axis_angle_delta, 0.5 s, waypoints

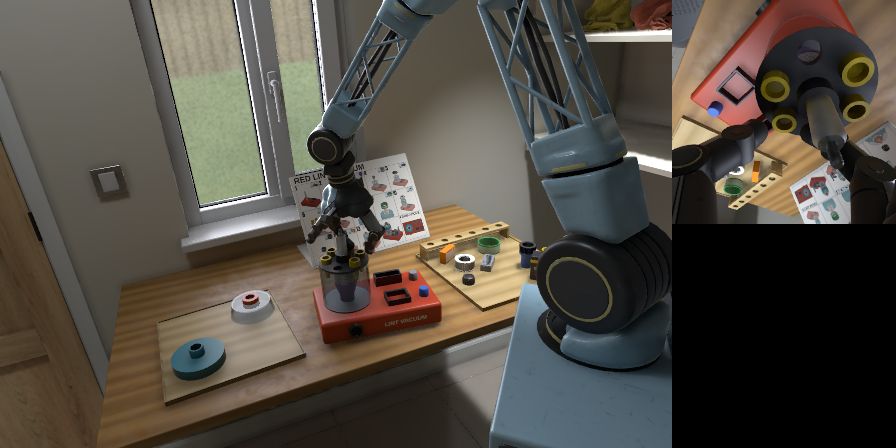R 550 -241 213, -3 -23 -97, 99 -16 1, 32, tips 0 -28 176, 30 122 160, 0 26 178, -30 122 160. Base. Camera 119 649 699, 44 -80 -40, -89 -44 -10

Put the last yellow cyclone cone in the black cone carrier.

position: -1.2 -1.1 1.6; rotation: -0.03 0.43 -0.90 2.1; gripper: 4.1; thumb: 0.0 -0.5 0.0; index: 0.0 0.3 -0.2; middle: 0.0 0.4 0.0; ring: 0.0 0.3 -0.3
base: 0.0 0.0 0.0
